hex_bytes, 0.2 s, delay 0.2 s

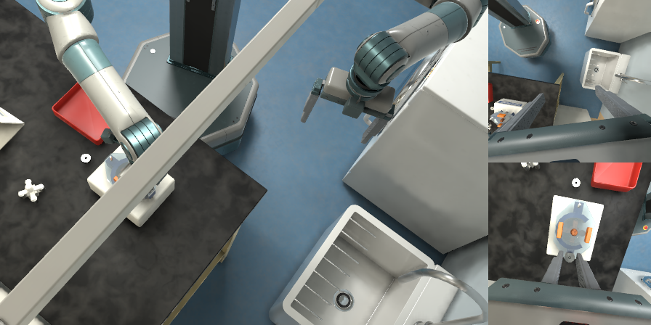R -78 1154 407, 0 100 0, 57 0 82, 33. L 324 947 491, 0 100 0, 95 0 -31, 128. Camera 1282, 12 92 38, 99 -13 0

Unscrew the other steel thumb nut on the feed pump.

8008007FF7FE7FE2CEE45800800800800800800000
